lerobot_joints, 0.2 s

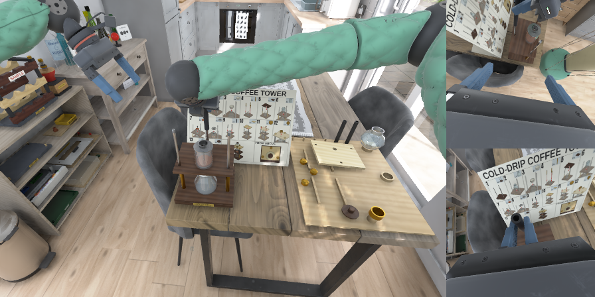R joints 103 28 -102 120 54 -93 108, 738 -7 300, 68 -18 -71, -25 -97 1, 15. L joints 90 55 -76 105 118 -82 -49, 738 205 378, -11 -52 -85, -98 19 1, 110. Torso joints 644. Base. Camera 148 -5 651, 75 -7 -66, -9 -100 0
{"right_j1.pos": 103.4, "right_j2.pos": 27.9, "right_j3.pos": -101.7, "right_j4.pos": 120.5, "right_j5.pos": 54.1, "right_j6.pos": -93.2, "right_j7.pos": 107.7, "right_grip.pos": 14, "left_j1.pos": 90.1, "left_j2.pos": 54.7, "left_j3.pos": -76.0, "left_j4.pos": 105.0, "left_j5.pos": 117.8, "left_j6.pos": -82.4, "left_j7.pos": -48.8, "left_grip.pos": 100, "t1.pos": 643.7, "forward.pos": 0.0, "left.pos": 0.0, "turn_left.pos": 0.0}

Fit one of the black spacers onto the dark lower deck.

{"right_j1.pos": 100.7, "right_j2.pos": 27.6, "right_j3.pos": -103.7, "right_j4.pos": 120.6, "right_j5.pos": 50.6, "right_j6.pos": -92.4, "right_j7.pos": 109.6, "right_grip.pos": 9, "left_j1.pos": 90.2, "left_j2.pos": 54.8, "left_j3.pos": -76.0, "left_j4.pos": 105.2, "left_j5.pos": 117.8, "left_j6.pos": -82.4, "left_j7.pos": -48.8, "left_grip.pos": 100, "t1.pos": 643.3, "forward.pos": 0.0, "left.pos": 0.0, "turn_left.pos": 0.0}
